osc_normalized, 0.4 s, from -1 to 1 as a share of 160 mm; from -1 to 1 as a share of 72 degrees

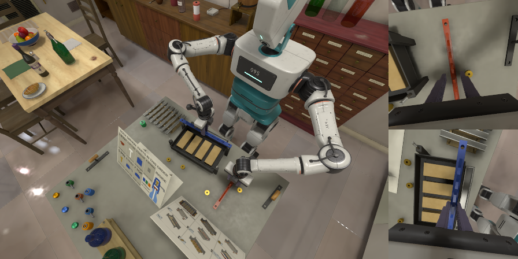R 417 -59 149, 0 0 -100, -97 -24 0, 19. L 483 240 55, 0 0 -100, -14 99 0, 44. Base. Camera 755 276 986, -31 -40 -86, -73 68 -5

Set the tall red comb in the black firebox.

[0.000, 0.000, 0.000, 0.000, 0.000, 0.000, 1.00, 0.002, -0.006, -0.143, 0.000, 0.000, 0.000, 0.31, 0.000, 0.000, 0.000]
